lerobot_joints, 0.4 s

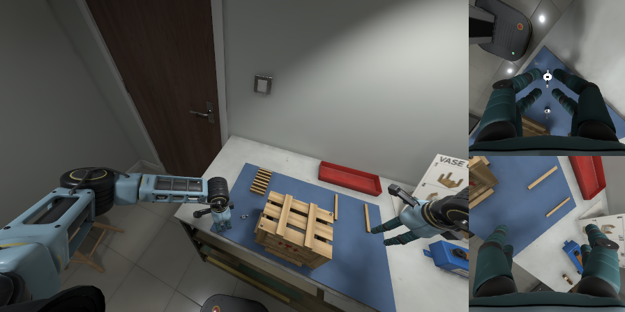R joints 71 101 -83 132 -116 69 -94, 391 -421 242, 33 -19 -93, 61 -71 36, 112, tips 18 -66 131, 19 66 131, -19 66 131, -19 -66 131. L joints 63 34 -99 100 -118 71 98, 394 100 54, 0 0 -100, 90 43 0, 17, tips 18 16 131, 19 -16 131, -19 -16 132, -19 16 131. Torso joints 892. Base. Camera 133 10 713, 68 10 -72, 14 -99 0
{"right_j1.pos": 70.9, "right_j2.pos": 100.8, "right_j3.pos": -83.5, "right_j4.pos": 131.6, "right_j5.pos": -116.4, "right_j6.pos": 68.8, "right_j7.pos": -94.4, "right_grip.pos": 100, "right_thumb_x.pos": 18.2, "right_thumb_y.pos": -66.2, "right_thumb_z.pos": 131.3, "right_index_x.pos": 18.6, "right_index_y.pos": 65.8, "right_index_z.pos": 131.1, "right_middle_x.pos": -18.6, "right_middle_y.pos": 65.8, "right_middle_z.pos": 131.2, "right_ring_x.pos": -18.6, "right_ring_y.pos": -66.0, "right_ring_z.pos": 131.4, "left_j1.pos": 62.8, "left_j2.pos": 33.7, "left_j3.pos": -99.2, "left_j4.pos": 100.2, "left_j5.pos": -118.2, "left_j6.pos": 71.3, "left_j7.pos": 98.3, "left_grip.pos": 15, "left_thumb_x.pos": 18.3, "left_thumb_y.pos": 16.4, "left_thumb_z.pos": 131.3, "left_index_x.pos": 18.6, "left_index_y.pos": -16.4, "left_index_z.pos": 131.2, "left_middle_x.pos": -18.6, "left_middle_y.pos": -16.2, "left_middle_z.pos": 131.6, "left_ring_x.pos": -18.6, "left_ring_y.pos": 16.2, "left_ring_z.pos": 131.2, "t1.pos": 891.6, "forward.pos": 0.0, "left.pos": 0.0, "turn_left.pos": 0.0}

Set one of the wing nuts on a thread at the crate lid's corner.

{"right_j1.pos": 70.9, "right_j2.pos": 100.8, "right_j3.pos": -83.5, "right_j4.pos": 131.6, "right_j5.pos": -116.4, "right_j6.pos": 68.8, "right_j7.pos": -94.4, "right_grip.pos": 100, "right_thumb_x.pos": 18.2, "right_thumb_y.pos": -65.4, "right_thumb_z.pos": 131.4, "right_index_x.pos": 18.6, "right_index_y.pos": 64.8, "right_index_z.pos": 131.2, "right_middle_x.pos": -18.6, "right_middle_y.pos": 64.8, "right_middle_z.pos": 131.3, "right_ring_x.pos": -18.6, "right_ring_y.pos": -65.7, "right_ring_z.pos": 131.4, "left_j1.pos": 61.1, "left_j2.pos": 32.7, "left_j3.pos": -100.0, "left_j4.pos": 97.1, "left_j5.pos": -119.4, "left_j6.pos": 69.0, "left_j7.pos": 96.3, "left_grip.pos": 15, "left_thumb_x.pos": 18.3, "left_thumb_y.pos": 16.1, "left_thumb_z.pos": 131.2, "left_index_x.pos": 18.6, "left_index_y.pos": -16.2, "left_index_z.pos": 131.1, "left_middle_x.pos": -18.6, "left_middle_y.pos": -16.3, "left_middle_z.pos": 131.5, "left_ring_x.pos": -18.6, "left_ring_y.pos": 16.3, "left_ring_z.pos": 131.2, "t1.pos": 891.6, "forward.pos": 0.0, "left.pos": 0.0, "turn_left.pos": 0.0}
